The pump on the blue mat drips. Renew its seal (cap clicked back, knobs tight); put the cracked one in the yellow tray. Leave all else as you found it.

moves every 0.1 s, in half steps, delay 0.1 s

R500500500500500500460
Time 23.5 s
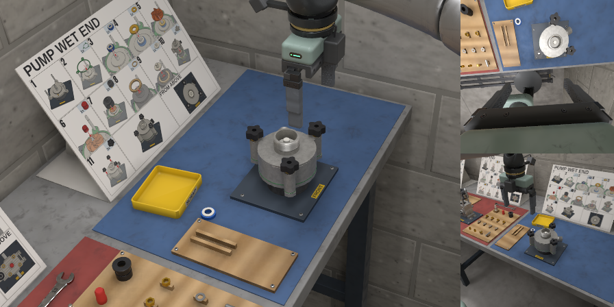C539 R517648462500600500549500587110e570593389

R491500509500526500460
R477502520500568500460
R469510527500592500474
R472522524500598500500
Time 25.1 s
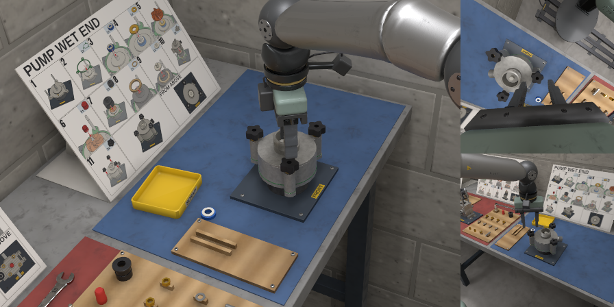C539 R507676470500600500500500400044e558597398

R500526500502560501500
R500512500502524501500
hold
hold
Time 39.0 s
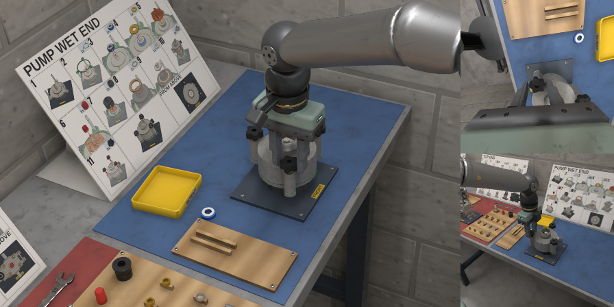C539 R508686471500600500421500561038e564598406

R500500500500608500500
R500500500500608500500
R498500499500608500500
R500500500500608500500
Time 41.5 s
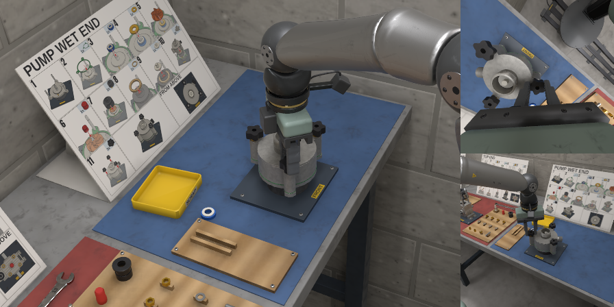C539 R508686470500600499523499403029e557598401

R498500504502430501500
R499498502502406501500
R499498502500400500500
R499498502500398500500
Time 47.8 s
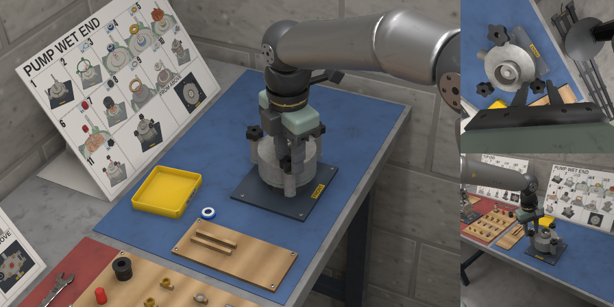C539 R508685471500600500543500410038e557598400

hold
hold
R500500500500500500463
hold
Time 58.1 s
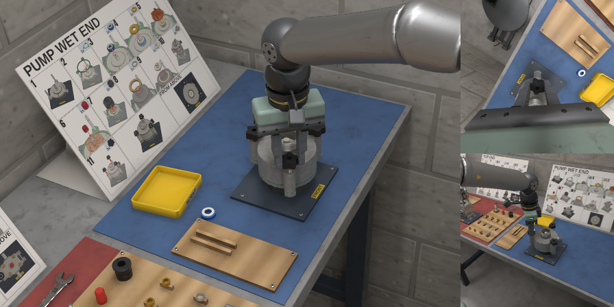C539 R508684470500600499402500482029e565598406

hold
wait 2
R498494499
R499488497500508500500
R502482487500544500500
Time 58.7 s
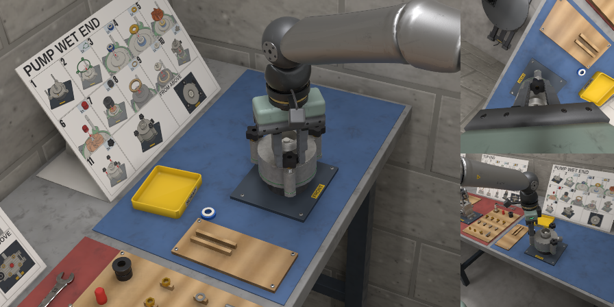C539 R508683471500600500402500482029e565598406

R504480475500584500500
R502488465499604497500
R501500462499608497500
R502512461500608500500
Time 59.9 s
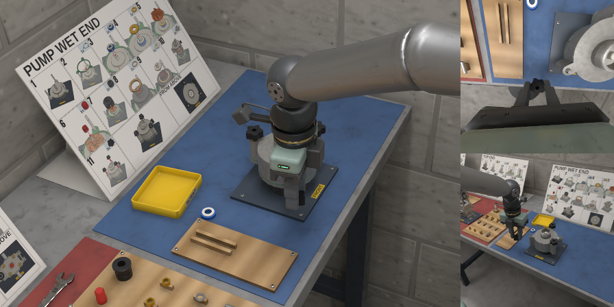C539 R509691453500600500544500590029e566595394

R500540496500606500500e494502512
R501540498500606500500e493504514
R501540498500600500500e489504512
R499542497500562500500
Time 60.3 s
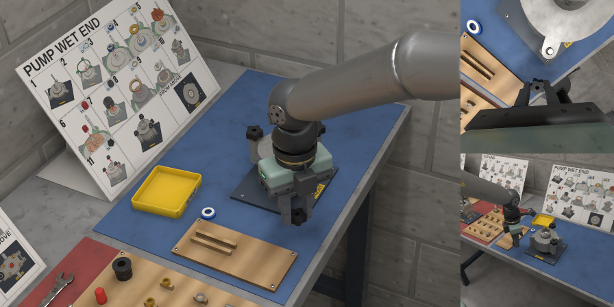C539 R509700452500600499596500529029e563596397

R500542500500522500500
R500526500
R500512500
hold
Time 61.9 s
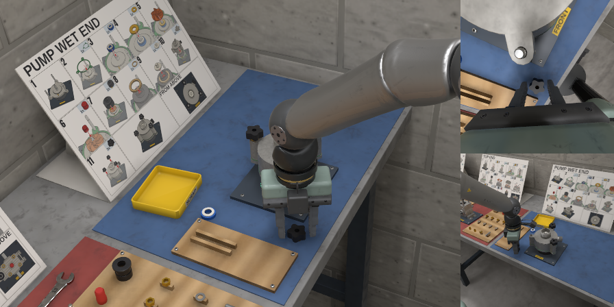C539 R509707452500600499600500501042e561597399

R502416514500576500500
R508412529500592500500
R513422545500594500500
R519438561498594499500
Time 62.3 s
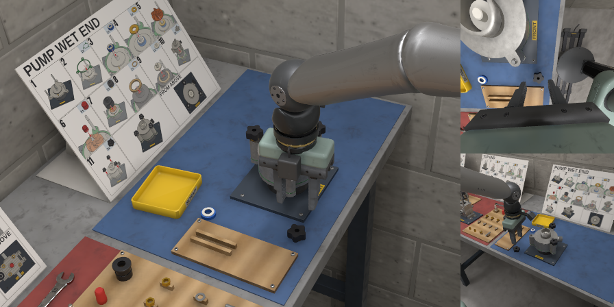C539 R510690455500600500588500453045e565595393

R522454576498596499500
R526472587501596498500
R527484592501596498500
R527496592500596500500
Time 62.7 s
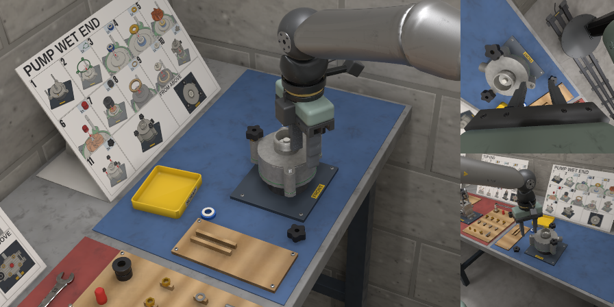C539 R515679471500600500534500406045e563596399

R526502591500594500500
R522508581502584501500e482524554
R519512565503568499500
R513508536501540498500
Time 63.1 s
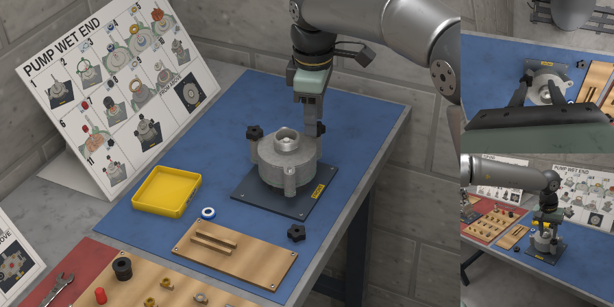C539 R520679491500600499465499406045e558601411

hold
R500500500502500501500
hold
hold
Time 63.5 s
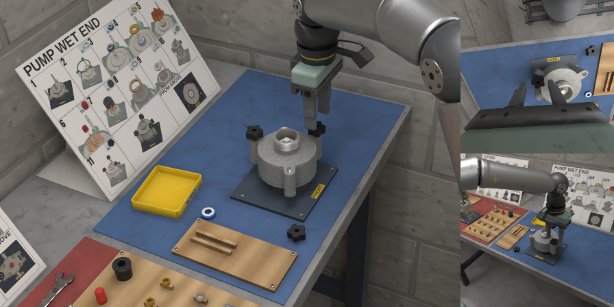C539 R522680495500600500449500414045e556603414

R498520499500498500500
R498536499500496500500
R500530500
R500512500
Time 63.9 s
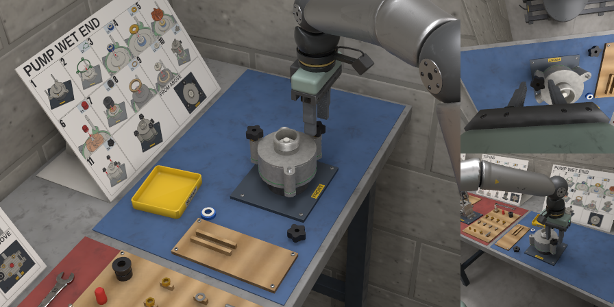C539 R522684495500600500450500413045e556604415

R500504500
hold
R500500500500500500460
R500500500500500500460
R500500500500500500460
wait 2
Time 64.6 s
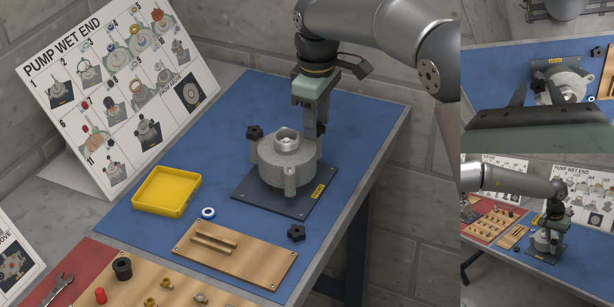C539 R522686495500600500451500413045e556604415

hold
R501500503500500500471
hold
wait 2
R503500504500454500500
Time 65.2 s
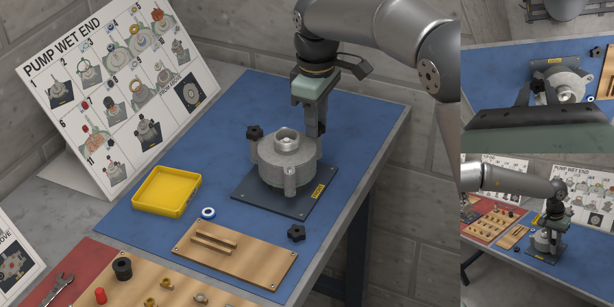C539 R521686495500600500451500413029e556604415

R503500504500408500500
R503500504500392500500
R503500504502392501500
R503500504502392501500
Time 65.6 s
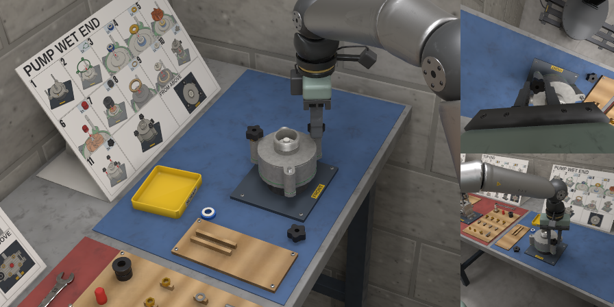C539 R521686495500600500504500400029e557604416

R503500504500392500500
R503500504500392500500
R503500504500390500500e521500511
R503500504500390500500
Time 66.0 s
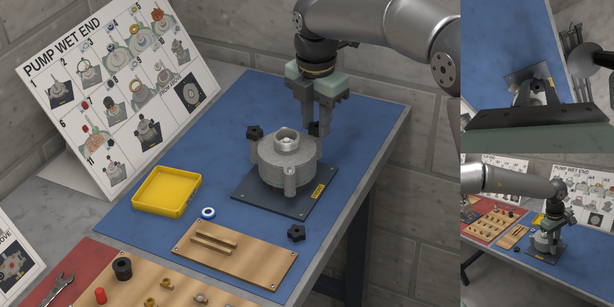C539 R521686495500600500576500435029e560604417

R503500504500392500500
R503500504500392500500
R502500505499392502500
R502500505499390502500
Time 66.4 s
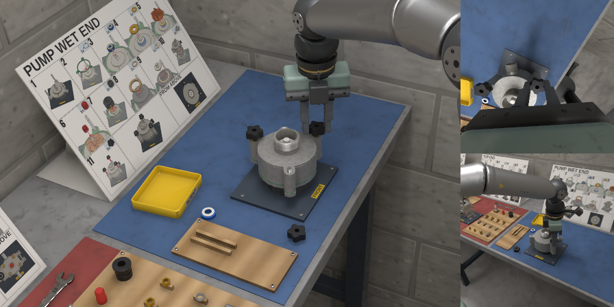C539 R521686495500600500599500512029e564604419

R502500505500390500500
R501500503502392501500
R501500503500392500500
R501500503499392502500e522504514
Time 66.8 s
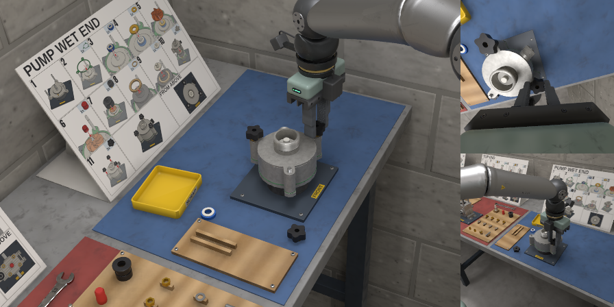C539 R521686495500600500558500582029e567604421

R502500505499392502500
R503500504499390502500
R501500503500392500500
R501500503500392500500
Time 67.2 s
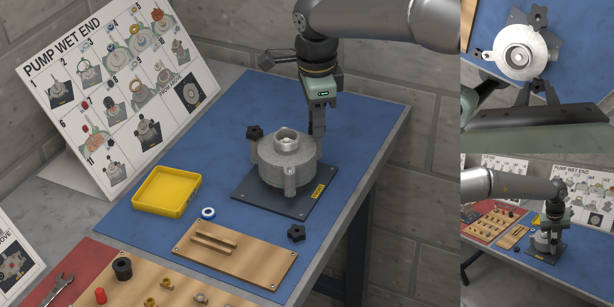C539 R521686495500600500478500598029e571605423

R501500503500392500500
R501500503500392500500e525510517
R501500503499392502500
R503500504500390500500
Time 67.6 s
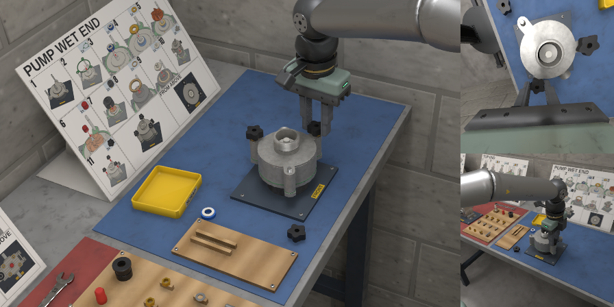C539 R521686495500600500414500551029e575606425

R501500503500398500500
R501500503500438500500
R503500504500478500500
hold
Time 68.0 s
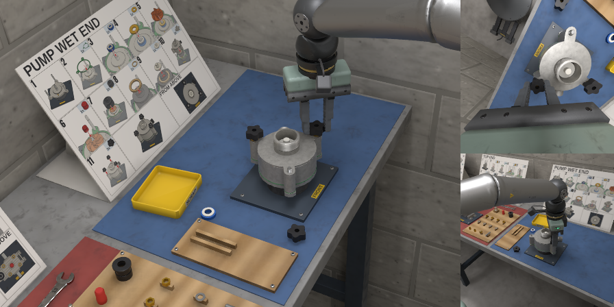C539 R521686495500600500401500485029e579608428

hold
R500500500
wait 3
R502500501500500500510
R500500500500500500509
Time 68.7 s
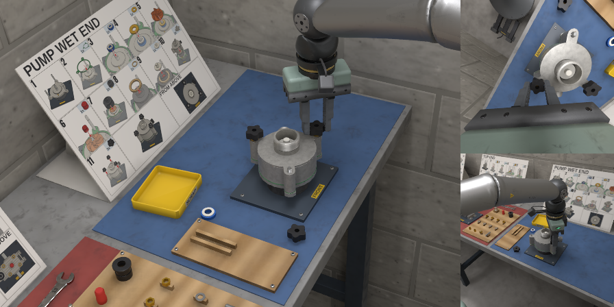C539 R521686495500600500401500483029e579608428

R500500500500504500500
R499500502500538500500
R501500503500582500500
R500500500500604500500
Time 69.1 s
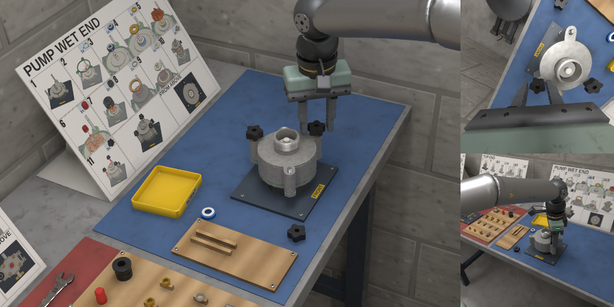C539 R522686495500600500400500495038e578607428

R500500500500608500500
R500500500500608500500
R500500500500608500500
R500500500500608500500
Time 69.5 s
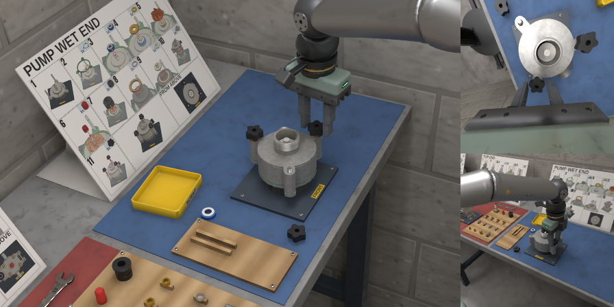C539 R522686496500600500428500570038e573606425

R500500500500608500500
R500500500500608500500
R500500500498608499500e488498496
R500500500498608499500
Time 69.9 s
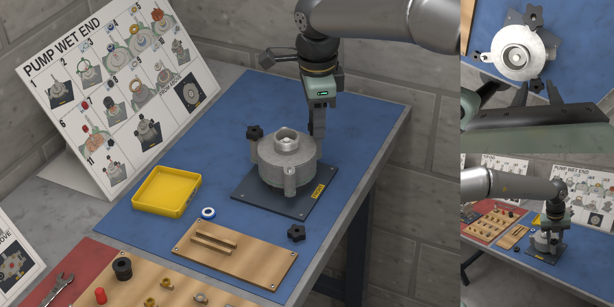C539 R522686496500600500504500600038e569604422

R502500501500610500500
R498498499500610500500
R500500500500608500500
R500500500500608500500
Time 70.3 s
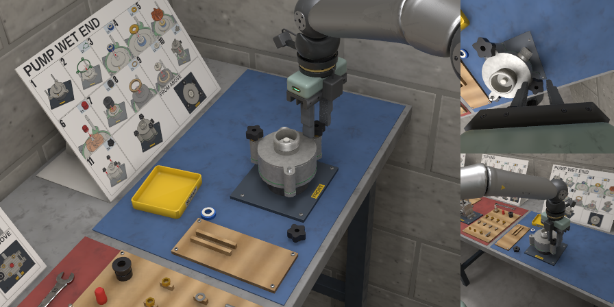C539 R522686495500600500577500564038e566604420

R500500500500608500500
R500500500500608500500
R500500500500608500500
R500500500500608500500e490502497
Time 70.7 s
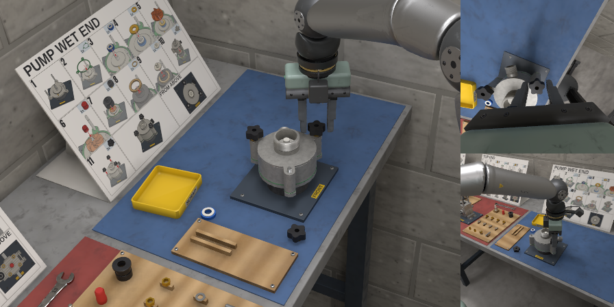C539 R522686496500600500599500486038e562603418

R500500500500608500500
R500500500500608500500
R498500499500608500500
R500500500500608500500
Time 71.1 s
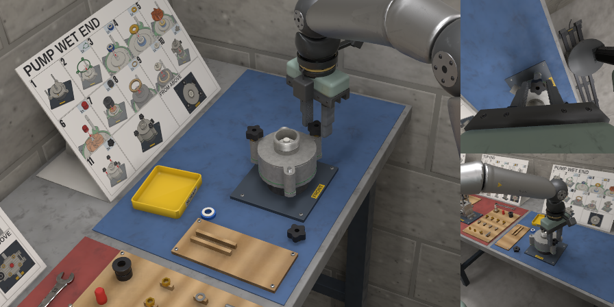C539 R522686496500600500556500417038e560604417

R500500500500606500500
R500500500500572500500
R500500500500528500500
hold
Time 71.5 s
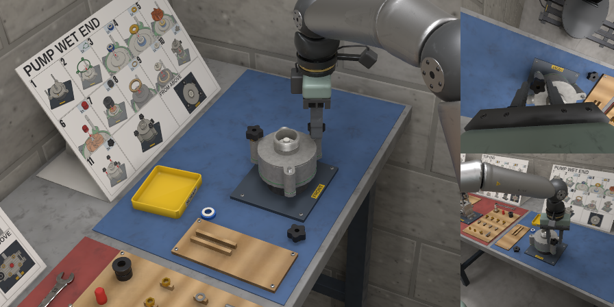C539 R522686496500600500487500401038e556604415

R500500500500498500463
hold
hold
hold
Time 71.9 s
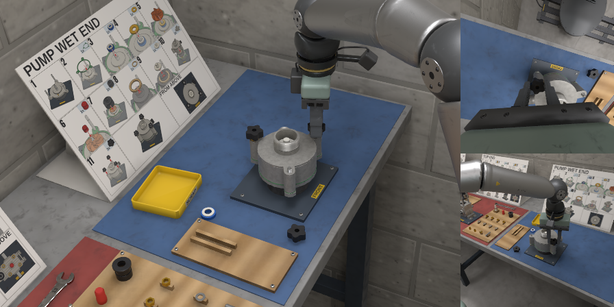C539 R522686495500600500486500401029e556604415

R500500504500498500500
R500500504500464500500
R500500504500418500500
R500500504500396500500
R501500503502392501500e520500510
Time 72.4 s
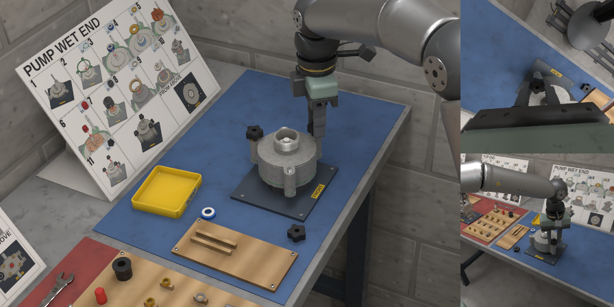C539 R522686495500600499525499403029e557604416

R501500503502390501500
R501500503500390500500
R501500503500392500500
R501500503500392500500
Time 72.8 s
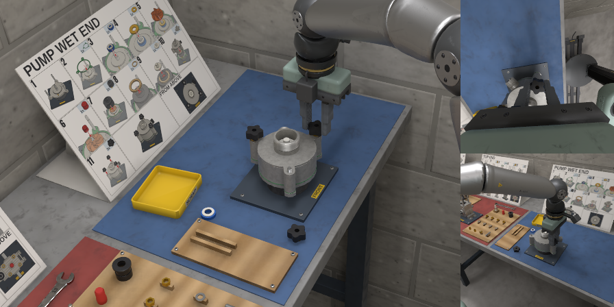C539 R521686495500600500588500453029e561604417

R501500503500390500500
R501500503499390502500
R501500503499392502500
R501500503500392500500e521502513
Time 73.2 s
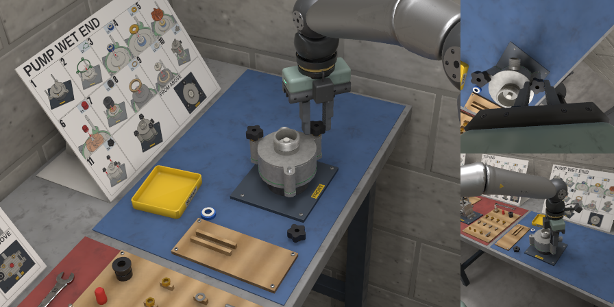C539 R521686495500600500594500534029e564604419

R503500504500392500500
R503500504499392502500
R503500504499390502500
R503500504500390500500
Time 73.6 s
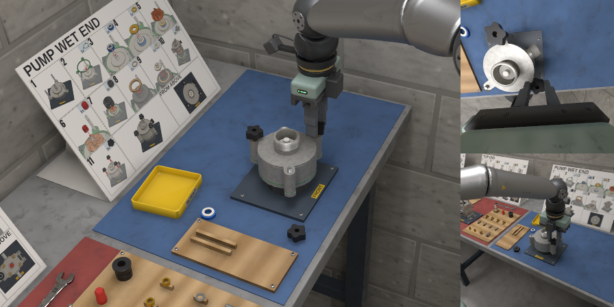C539 R521686495500600500539500592029e567604421

R503500504500392500500
R503500504499392502500
R503500504499392502500
R503500504500392500500e525508517
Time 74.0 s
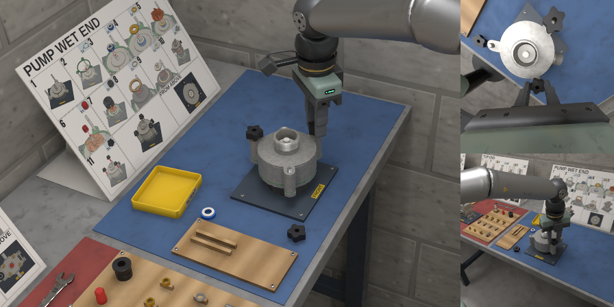C539 R521685495500600500459500591029e571605423

R503500504500390500500
R503500504500390500500
R502500505500392500500
R502500505500392500500
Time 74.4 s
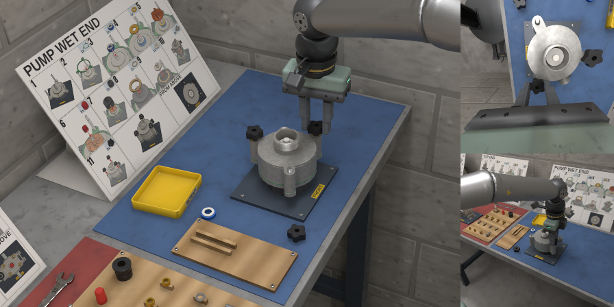C539 R521685495500600500405500531029e576606426

R502500505500390500500
R502500505500394500500
R502500505500430500500
R502500505502472501500
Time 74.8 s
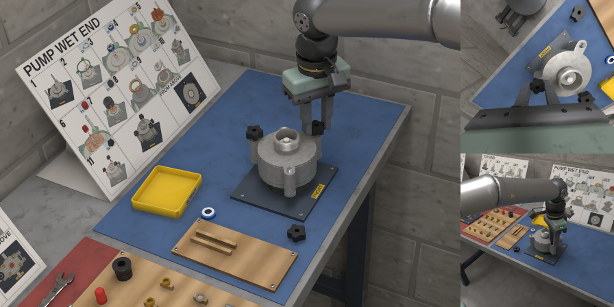C539 R521685495500600500410500455029e580608429

hold
R502500505500498500500
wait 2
R500500500
hold
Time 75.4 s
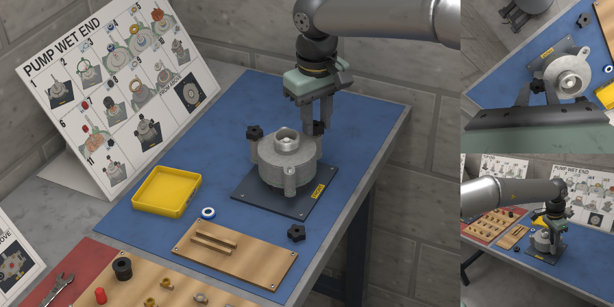C539 R521685495500600500413500450029e581609430

hold
hold
R501500503500500500510
R499500502500500500509
R500500500
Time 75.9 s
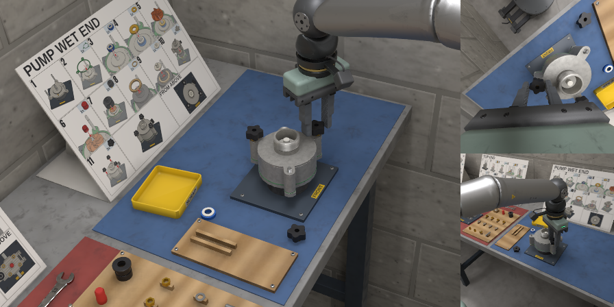C539 R522685495500600500413500450038e581609429

R500500500500530500500
R501500503500574500500
R501500503500600500500
R502500501502608501500
